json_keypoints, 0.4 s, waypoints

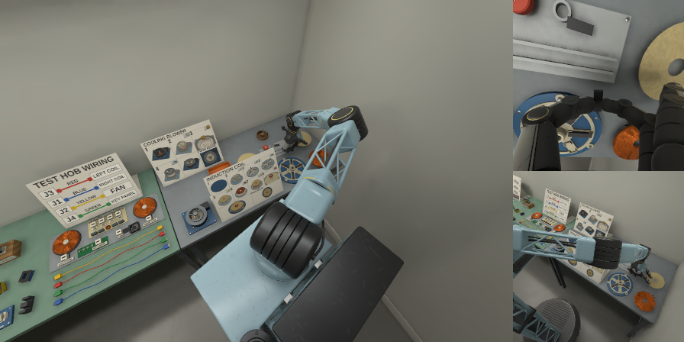R 537 -654 54, -1 -7 -100, -8 -99 8, 8, tips 0 -17 158, 30 113 167, 0 14 160, -30 113 167. Base. Camera -6 154 1132, 43 -38 -82, -67 -75 0
{"arm": {"points": [538.4, -644.6, 173.4, 538.4, -639.8, 52.7, 536.1, -667.4, 54.8], "thumb": [0.0, -17.3, 157.8], "index": [30.3, 113.0, 166.7], "middle": [0.0, 13.7, 159.9], "ring": [-30.3, 113.0, 166.7]}, "base": [0.0, 0.0, 0.000]}

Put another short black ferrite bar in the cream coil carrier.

{"arm": {"points": [422.1, -589.9, 171.8, 420.2, -586.0, 51.3, 424.7, -609.5, 52.9], "thumb": [0.0, -15.4, 156.9], "index": [30.3, 118.2, 161.7], "middle": [0.0, 11.9, 159.0], "ring": [-30.3, 118.3, 161.7]}, "base": [-0.1, 0.0, 0.000]}
